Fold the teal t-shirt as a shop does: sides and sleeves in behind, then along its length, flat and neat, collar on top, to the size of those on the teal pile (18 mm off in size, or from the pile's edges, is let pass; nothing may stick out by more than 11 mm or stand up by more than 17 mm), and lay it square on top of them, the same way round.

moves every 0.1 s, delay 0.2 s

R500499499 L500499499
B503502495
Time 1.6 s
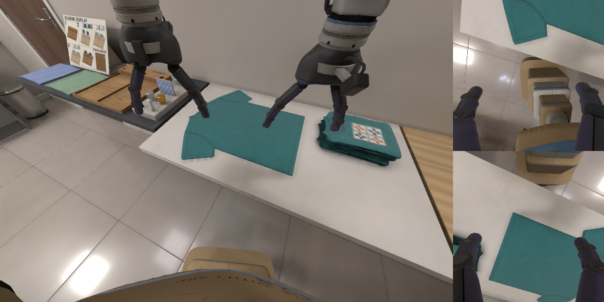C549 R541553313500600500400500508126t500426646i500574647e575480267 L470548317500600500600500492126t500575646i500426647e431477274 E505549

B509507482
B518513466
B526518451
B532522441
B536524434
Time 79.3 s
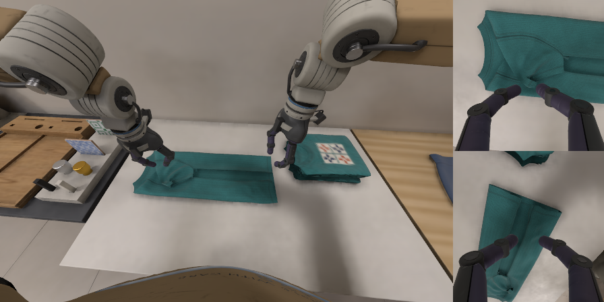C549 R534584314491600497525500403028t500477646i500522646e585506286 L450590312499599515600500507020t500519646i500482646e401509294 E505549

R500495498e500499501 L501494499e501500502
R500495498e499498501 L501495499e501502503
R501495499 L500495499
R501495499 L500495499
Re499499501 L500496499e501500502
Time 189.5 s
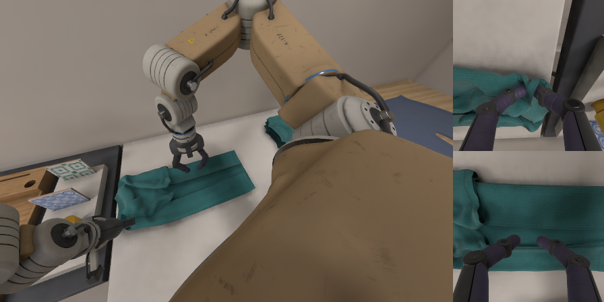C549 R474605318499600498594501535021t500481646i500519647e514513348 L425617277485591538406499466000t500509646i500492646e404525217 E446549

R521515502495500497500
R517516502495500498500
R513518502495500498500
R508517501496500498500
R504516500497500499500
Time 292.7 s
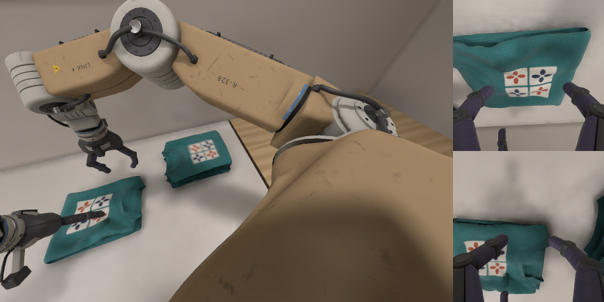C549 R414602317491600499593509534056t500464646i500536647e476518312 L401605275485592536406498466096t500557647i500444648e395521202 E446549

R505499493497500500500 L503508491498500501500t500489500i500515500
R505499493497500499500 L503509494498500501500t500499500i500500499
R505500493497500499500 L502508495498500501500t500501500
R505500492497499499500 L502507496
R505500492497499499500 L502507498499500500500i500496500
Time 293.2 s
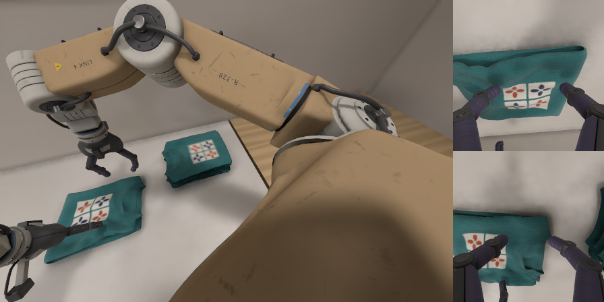C549 R415602313492600494594509534056t500464646i500536647e476518313 L402610270483593533406495466086t500553646i500451647e395522202 E446549

R505500492497500499500 L502508498
R505501492497500499500 L502508497
R504501493497500499500 L503507495
R504501493497500499500 L503505494
R505501493497500500500 L503504494
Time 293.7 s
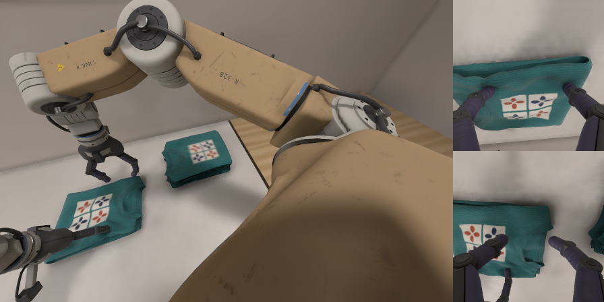C549 R417603309494599489594509534056t500464646i500536647e477518314 L403615269483593532406495466095t500556646i500444647e395525203 E446549

R505501493498500500500 L502504495500499498500
R504502494498499499500 L502505497501499497500
R504502494497499499500 L501506498501500497500
R504502494 L500505498501501498500
R504501495498500499500 L501504499501500498500
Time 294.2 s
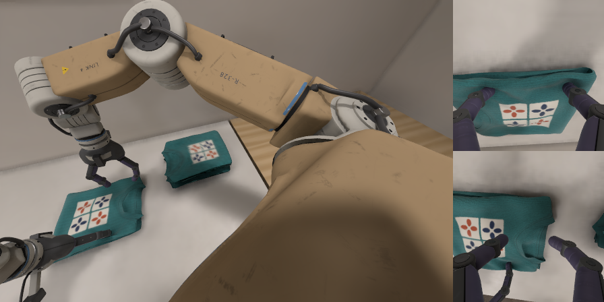C549 R418604306496599484593510534056t500464646i500536647e477519315 L403618267486593533406498465095t500556646i500445647e393528200 E446549

R503501496 L501504499500500499500
R503501497499500500500
R502500498499500500500
hold
hold
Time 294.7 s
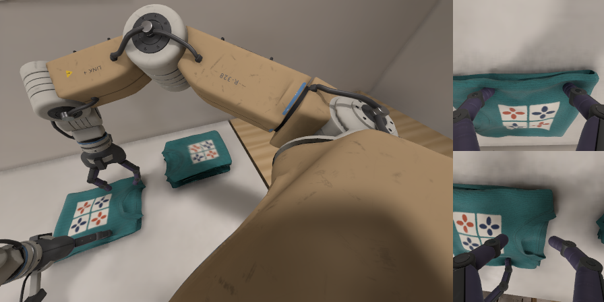C549 R419606304497598481593510534056t500464646i500536647e477520316 L403619267488593534406500465096t500556646i500444646e392530199 E446549

R502499499
hold
L502502499t500492500i500507500
L502499499t500486500i500513500
L502495499i500513500
L501489499i500513500e501490499
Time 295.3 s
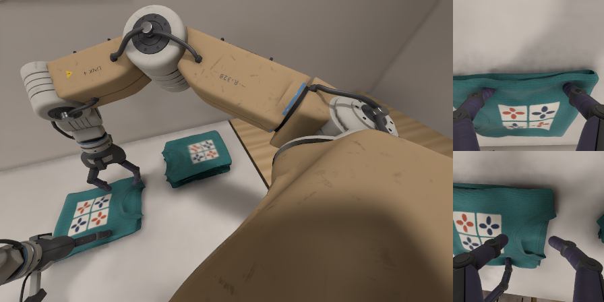C549 R419606303497598481593510534056t500464646i500536647e476520316 L403619267488593534406500465095t500556646i500445646e392530199 E446549

L501485499i500512500
L502485500t500498500i500505500
L503487501499500500500t500496500i500505500
L504488502498500500500
L504488503498500501500t500495500
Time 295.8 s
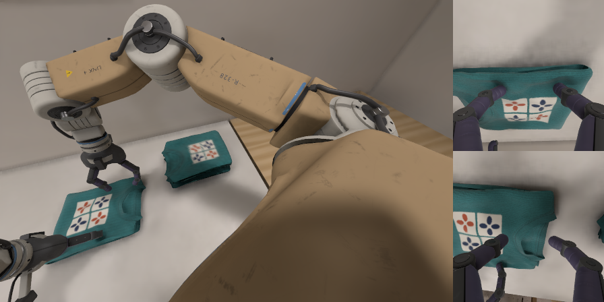C549 R419605303497598481593510534056t500464646i500536647e477520316 L403614267488593533406500465065t500542646i500461646e393525198 E446549

L506487505498500501500t500495499i500508499
L508487506498500501500t500485497i500523495
L509488507498500501500t500499500i500499500
L510489508497500501500t500503501i500493502
L512490509
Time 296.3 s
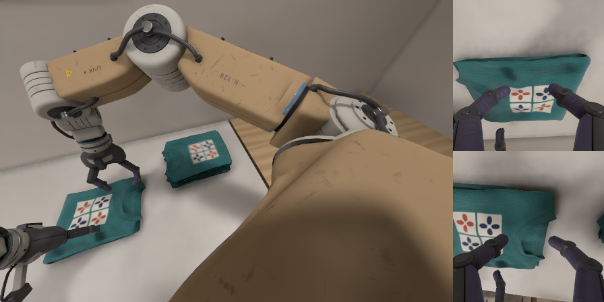C549 R419606303497598481593510534056t500464646i500536647e477520316 L406608269487594530406498465046t500533645i500471645e395521202 E446549

L513491510498500501500i500494501
L515493511497500501500
L515495511
L515497511498500500500
L514498511497500501500
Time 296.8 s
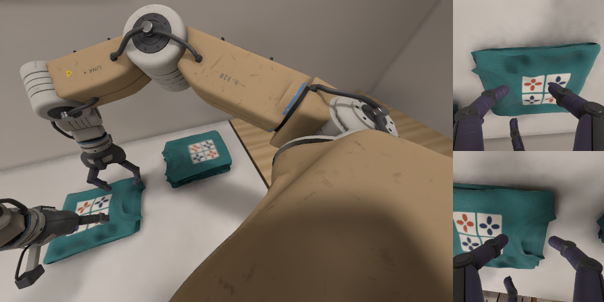C549 R419606303497598481593510534056t500464646i500536647e477520316 L412603274486596526406495466055t500536646i500464647e402517211 E446549

L514499511
L513499510498500501500
L512500509
L512501508498499501500
L511502508
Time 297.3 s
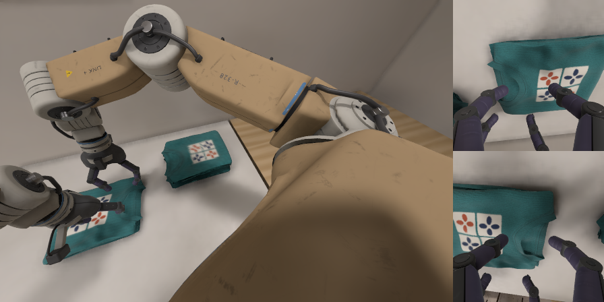C549 R419606303497598481593510534056t500464646i500536647e477520316 L419603280484596521406492466056t500536646i500464647e409517220 E446549

L511503507499500500500
L509503505499500500500
L507503504499500501500
hold
hold
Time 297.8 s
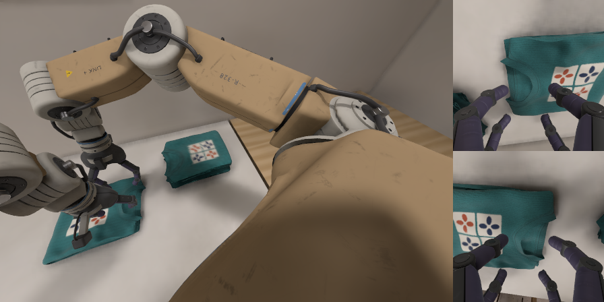C549 R419606303497598481593510534056t500464646i500536647e477520316 L424605284484597518407491465056t500536646i500464647e415519226 E446549

L500499499500500500500
hold
hold
R500502498 L499502498
R499505498 L497506497500500499500
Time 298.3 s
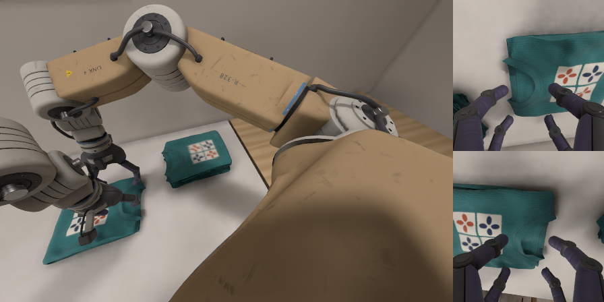C549 R419606303497598481593510534056t500464646i500536647e477520316 L425606285483597517407490465056t500536646i500464647e417519227 E446549

R498508498500500499500 L496509497
R497510497 L496510497501500499500
R498511497501500499500 L497510497501500499500e496504498
R499511497 L498510498501500499500e497505499
R500509498 L499509499
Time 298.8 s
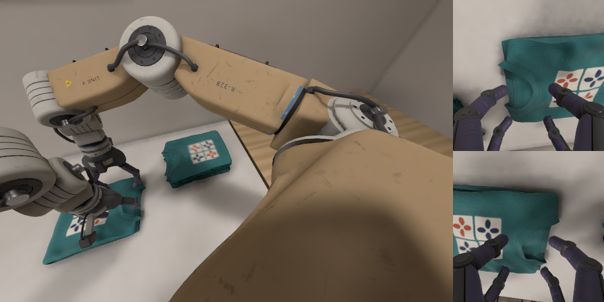C549 R417609303498598481594509534056t500464646i500536647e475524313 L423610284484597518407491465056t500536646i500464647e415522227 E446549

R501508499501500499500 L500508499500500499500
R502508500 L502507499
R502507500500500500500 L503507500
R503506500 L504506500
R503506500 L504506500
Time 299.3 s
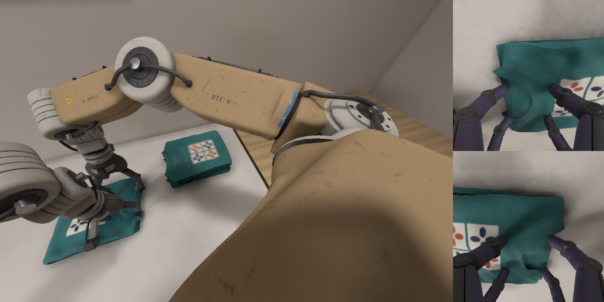C549 R417615302500598482594506534056t500464646i500536647e472528310 L422615284486597518406493465056t500536646i500464647e414525227 E446549

R503505499 L503505500
R503505499 L502505500
R502504499 L502505499
R502503499 L501504499
R502503499
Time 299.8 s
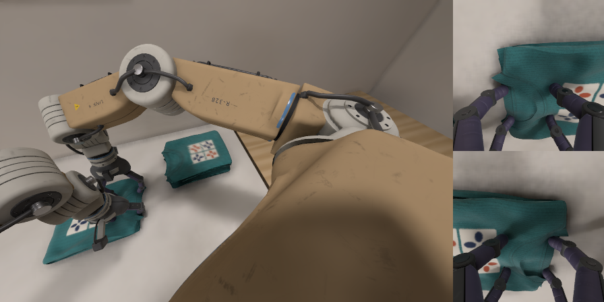C549 R417619303499598482594507534056t500463646i500536647e472530310 L424619285486597518406493465057t500537646i500464647e415527228 E446549

hold
Rt500501500
hold
Rt500505500i500495500 Lt500494500i500504500
Lt500495500
Rt500505500
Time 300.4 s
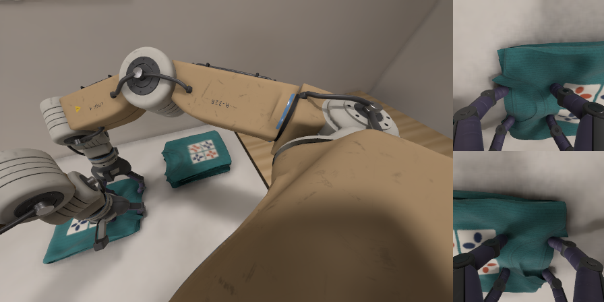C549 R417619303500598482594507534056t500463646i500535646e472531310 L423619285486597518406493465057t500538646i500464646e414528228 E446549

Rt500505500i500496501 Lt500501500i500504501
Rt500505500i500496501 Li500504501
Rt500505500i500496501
Rt500505500i500495500 Li500505500
Rt500505500i500495500 Li500505500
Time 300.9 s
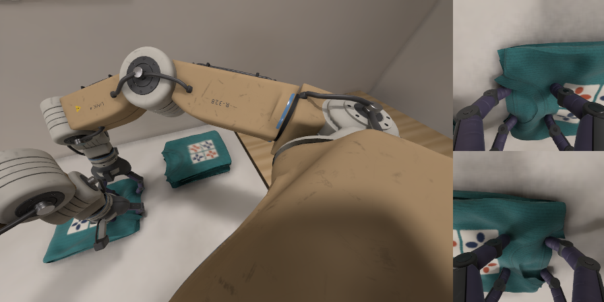C549 R417619303499598482594507534048t500467646i500531646e472531310 L423619285485597518407492465053t500538646i500469646e414528228 E446549

Rt500506500i500495500
Rt500501499i500496500 Li500504500
Ri500496500 Li500504500
Ri500496500 Li500504500
Ri500500501 Li500504500
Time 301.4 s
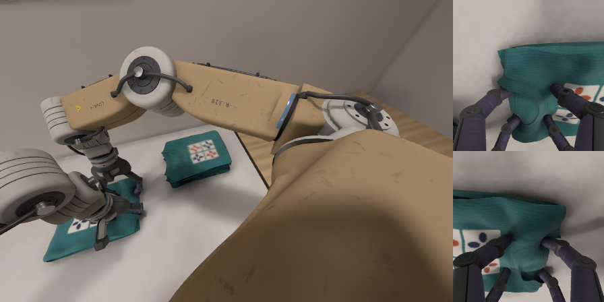C549 R417619303499598482594507534041t500468646i500526646e472531311 L423619285485597518407492465049t500538646i500473646e415528228 E446549

Rt500511498i500486496 Li500504500
Rt500522494i500473489 Li500504500
Rt500529490i500464482 Lt500496500i500505499
Rt500525491i500471485 Lt500484497i500519493
Rt500520493i500478489 Lt500474494i500532485
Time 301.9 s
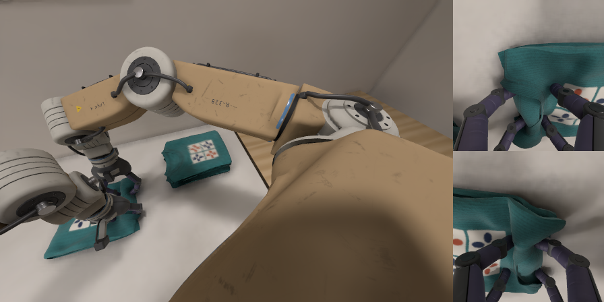C549 R417620303499598482594507534013t500479643i500509641e472531311 L423619285485597518407492465043t500538645i500478646e415528228 E446549

Ri500478489 Lt500472492i500533483
Rt500519492i500476487 Lt500477493i500525487
Rt500520491i500475486 Lt500479493i500521490
Lt500478492i500521489
Ri500475486 Li500522487
Rt500521491 Lt500477491i500523486
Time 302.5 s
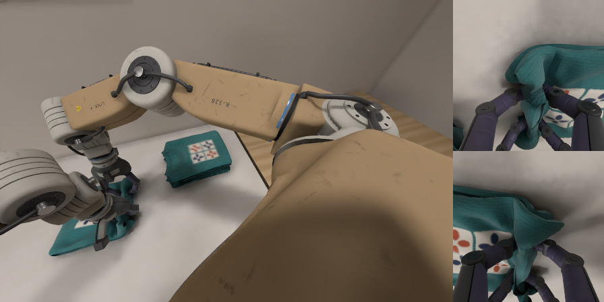C549 R417620303499598482594507534006t500484643i500506642e472531311 L423619285485597518407492465008t500522643i500498640e415528228 E446549

hold
Ri500474485
hold
Rt500521490
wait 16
R502498500500500500500 L502500499
R501495499500500501500 L501496498500500500500
R500492499500500502500t500522490 L500493498t500477491i500524486
R500488499499500502500i500473484 L500490498500500500500
R500486498499500503500 L499487498500500501500i500524485
R499486498499500503500 L499486498499500502500t500476490i500525484
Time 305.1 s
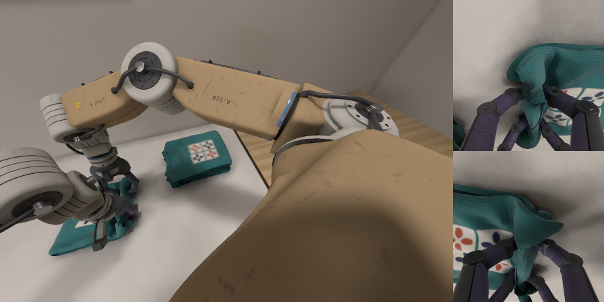C549 R417618302498598481593509534005t500484644i500506642e473529312 L423618285485597518407492465007t500521644i500498641e415526228 E446549

R499485499499500503500e502497505 L499486498
R499486498499500503500t500523489 L499486498499500501500
R499486498499500502500 L499486498500500502500
R499486498499500502500 L499487499500500502500
R500487498499500503500 L498487499
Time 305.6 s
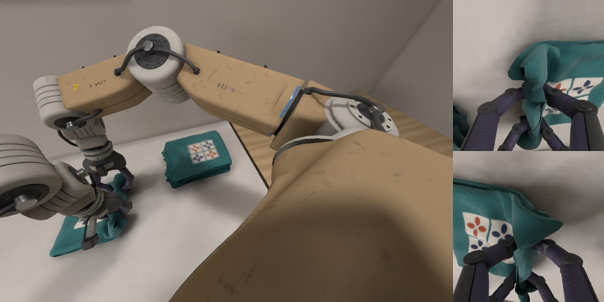C549 R415611302492598479593515534005t500484644i500506642e475526316 L422611284483597517407489466006t500521645i500499641e415522227 E446549

R499488498 L499488499499500501500
R499490498499500502500 L500490498
R500491498 L500492498500500501500
Ri500472484 L500495498
L500497499
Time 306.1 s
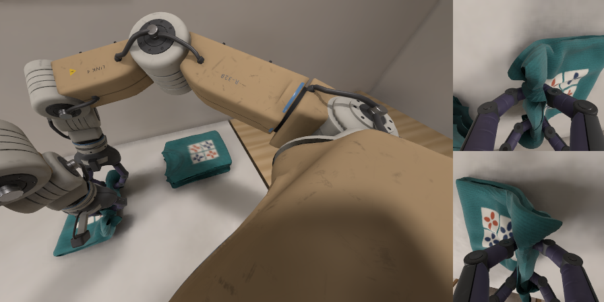C549 R414605301488597478592519534005t500484644i500506642e477522318 L421605284481597516407487466006t500521645i500499641e416518227 E446549

Ri500472483
hold
Rt500524488
hold
R501498499
hold
R501499499500500501500
R501499499
hold
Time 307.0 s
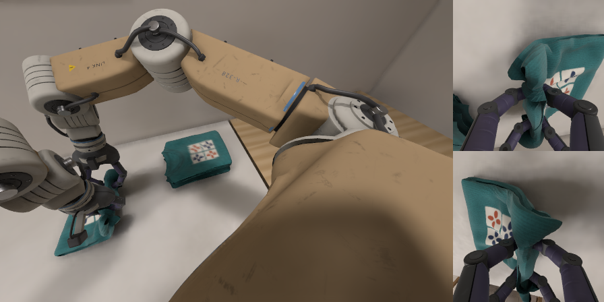C549 R413603301488597478592519534005t500484645i500506643e477521318 L421604284480597516407487466006t500521645i500499641e416517226 E446549

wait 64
Ri500471482
hold
hold
hold
hold
hold
hold
hold
hold
hold
hold
hold
hold
hold
hold
hold
hold
R501498499 L500498498
R500497498 L500497498
R499496498499500502500 L499496498
R499494498499500503500 L498494498
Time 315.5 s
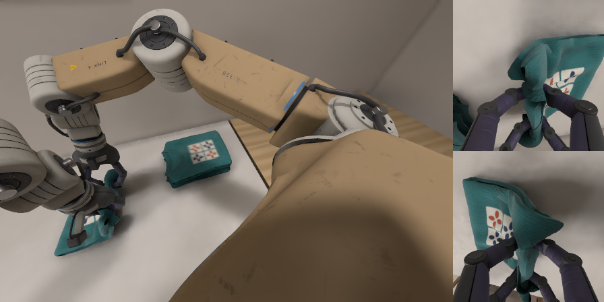C549 R413603301487597477592520534005t500484645i500506643e478521318 L421604284480597516407487466006t500521645i500499641e416517226 E446549

R498493498499500503500 L497493498
R496492497499500503500 L495492497
R495491497499500504500 L494490496499500501500e501492497
R495489496498500505500 L494489495e502488496
R495488496498500505500 L494488496500500501500e502487496
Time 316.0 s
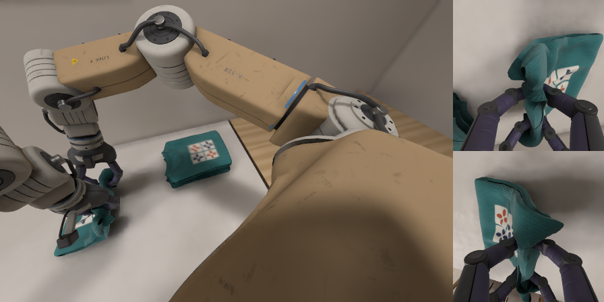C549 R411600300482595476591525533005t500484645i500506643e479520320 L419601283480597516407486466006t500521645i500499641e415516225 E446549

R494488496498500505500 L492488496500500502500e501489496
R492487496498500505500 L492487495
R492486496498500506500 L491486495499500502500
R492485495498500506500 L491485495
R492485495498500506500 L491484495499499502500
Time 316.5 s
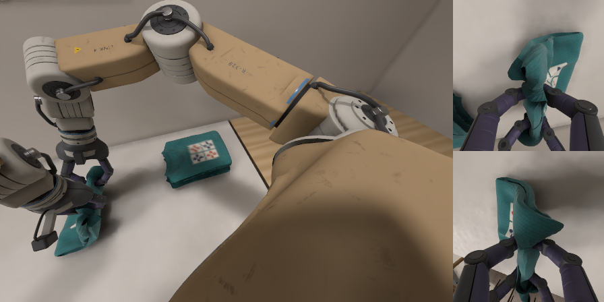C549 R406595298474592472588535532005t500484645i500506643e481519322 L414595281478596516407484466006t500521645i500499641e416509222 E446549

R491484496498500505500 L490484495499499502500
R491484496498500505500 L491484495499500502500e504489496
R491484495498500505500 L491484495499500503500e507485495
R492483495498500505500 L491483495499500503500e507487496
R492483496499500505500 L491483495499500503500i500525484
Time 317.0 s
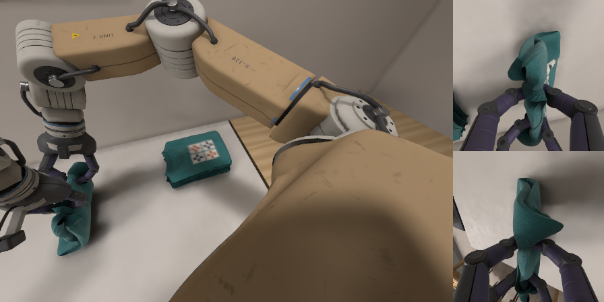C549 R401587296465588469584544531005t500484645i500506643e482517323 L409587279474596514408480466006t500521645i500499641e417504220 E446549

R492483497499500504500 L491483496499500503500
R493483496499501503500 L492483496499500503500
R494483497499501503500 L493483496499501503500
R496483498499502502500 L494484496498502503500i500525484
R497483498499503502500 L494483497498504503500
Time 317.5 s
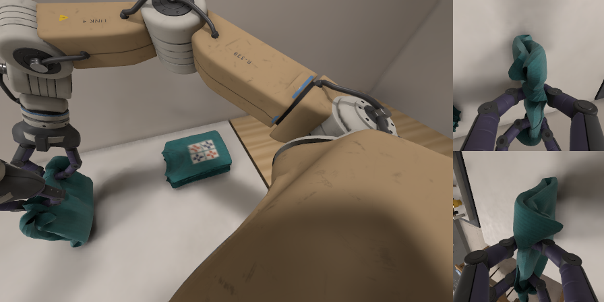C549 R396578295459585467581551529005t500484645i500506643e482515322 L403578277469594512409475467006t500521645i500499641e419498217 E446549

R498484498499505501500 L495485497498505503500
R500485499499506500500 L496485497498505503500t500475489
R501485500499506500500 L497485498498506503500
R503485500498507500500 L497486498498507504500
R505486500498508500500 L498487499498508504500
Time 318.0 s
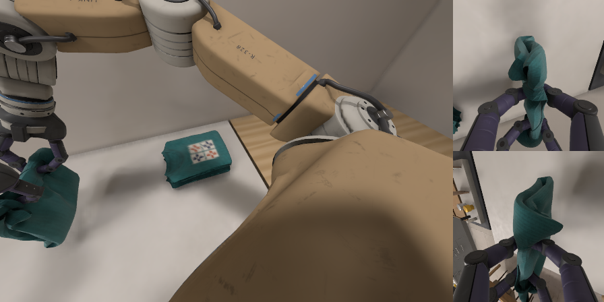C549 R394570294455584469582552521005t500484645i500505643e483511321 L400570276465593512408469476006t500521645i500499641e422493216 E446549

R506487501499508500500 L500487500498509503500
R507488502499509500500 L501488500498510503500
R508489502498509500500 L501490500498510503500
R509490502498510500500 L501491501498510504500
R510491502498510499500 L502492501498510504500
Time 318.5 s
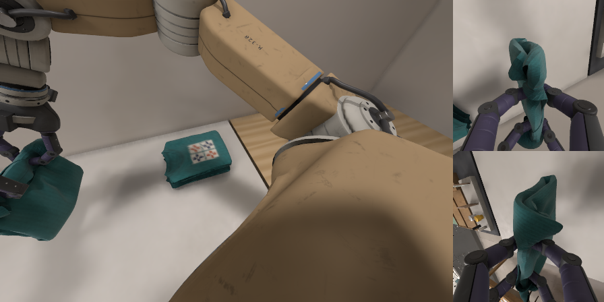C549 R396563295450583474585553507005t500484645i500505643e486508323 L399564277462591514408463492006t500521645i500499641e424490214 E446549

R511492502498510500500 L503493501498511503500
R512494501498511500500 L503494502498511503500
R512496502498511500500 L504495502498511504500
R513496502498510500500 L505497502498511504500
R513498502498510500500 L505498503499510503500
